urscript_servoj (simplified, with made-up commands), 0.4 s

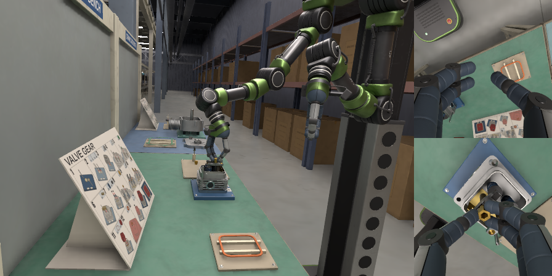R joints -23 36 43 35 -96 64, 566 52 151, 2 -1 -100, 74 -67 2, 5, tips 0 -13 145, 12 10 146, -12 9 146. L joints 22 -13 136 -23 -90 -149, 359 382 320, 0 0 -100, 50 87 0, 20, tips 0 19 145, 12 -18 146, -12 -18 147. Torso joints 838. Base. Camera 756 1094 437, -14 -97 -19, -99 13 6
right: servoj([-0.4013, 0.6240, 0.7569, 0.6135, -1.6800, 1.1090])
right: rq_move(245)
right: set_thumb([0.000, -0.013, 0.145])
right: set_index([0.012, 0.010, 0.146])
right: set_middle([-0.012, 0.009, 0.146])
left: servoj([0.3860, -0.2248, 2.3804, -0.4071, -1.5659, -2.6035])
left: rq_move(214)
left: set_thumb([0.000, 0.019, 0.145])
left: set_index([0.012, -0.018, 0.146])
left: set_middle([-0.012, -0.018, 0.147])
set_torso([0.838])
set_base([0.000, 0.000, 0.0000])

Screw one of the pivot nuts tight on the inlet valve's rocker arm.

right: servoj([-0.4083, 0.3745, 1.1647, 0.6065, -1.1692, 2.0376])
right: rq_move(255)
right: set_thumb([0.000, -0.003, 0.142])
right: set_index([0.012, 0.004, 0.144])
right: set_middle([-0.012, 0.003, 0.144])
left: servoj([0.3850, -0.2253, 2.3805, -0.4080, -1.5653, -2.6027])
left: rq_move(215)
left: set_thumb([0.000, 0.019, 0.146])
set_base([0.000, 0.000, -0.0003])
